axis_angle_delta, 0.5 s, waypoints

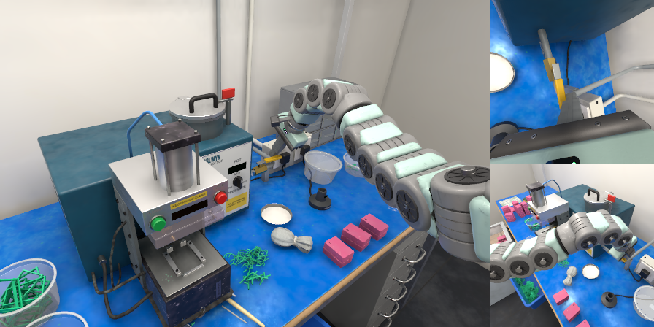R 842 -269 136, 50 -7 -87, 86 -11 50, 0. Base. Camera 292 429 620, 60 -61 -51, -70 -71 4

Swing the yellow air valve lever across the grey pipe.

position: -5.2 1.8 -0.2; rotation: 0.59 0.78 0.21 0.2; gripper: 0.0
base: 0.0 0.0 0.0
